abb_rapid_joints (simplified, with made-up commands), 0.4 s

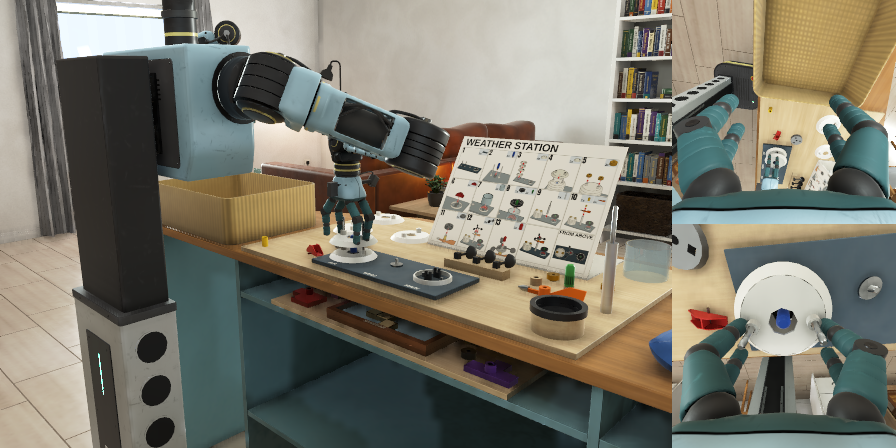R joints 62 36 -80 113 -113 91 -12, 392 -84 947, 0 1 -100, -6 -100 -1, 71, tips 19 -45 132, 19 42 131, -19 52 131, -19 -51 131. L joints 105 80 -82 116 -77 110 46, 386 349 1188, 0 0 -100, 99 14 0, 94, tips 19 55 131, 19 -55 131, -19 -55 131, -19 55 131. Torso joints 790. Base. Camera -540 -1047 1292, 66 71 -23, 73 -68 -2
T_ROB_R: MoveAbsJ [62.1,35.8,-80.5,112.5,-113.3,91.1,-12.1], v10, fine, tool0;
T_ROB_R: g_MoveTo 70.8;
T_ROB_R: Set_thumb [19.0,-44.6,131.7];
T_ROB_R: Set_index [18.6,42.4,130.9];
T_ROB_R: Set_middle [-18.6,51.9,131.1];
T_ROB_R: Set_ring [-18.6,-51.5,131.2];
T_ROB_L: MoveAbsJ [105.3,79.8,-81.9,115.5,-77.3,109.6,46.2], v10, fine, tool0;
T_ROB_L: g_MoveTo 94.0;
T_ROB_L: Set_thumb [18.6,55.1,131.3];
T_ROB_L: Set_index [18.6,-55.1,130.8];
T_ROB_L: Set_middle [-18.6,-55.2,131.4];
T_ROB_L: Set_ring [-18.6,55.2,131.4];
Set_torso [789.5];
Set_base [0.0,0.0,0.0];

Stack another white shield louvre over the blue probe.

T_ROB_R: MoveAbsJ [60.5,35.6,-82.0,110.9,-115.6,88.8,-13.1], v60, fine, tool0;
T_ROB_R: g_MoveTo 56.1;
T_ROB_R: Set_thumb [18.6,-35.2,131.9];
T_ROB_R: Set_index [18.6,26.3,129.8];
T_ROB_L: Set_thumb [18.6,55.2,131.3];
T_ROB_L: Set_index [18.6,-55.0,130.8];
T_ROB_L: Set_middle [-18.6,-56.0,131.3];
T_ROB_L: Set_ring [-18.6,56.0,131.3];
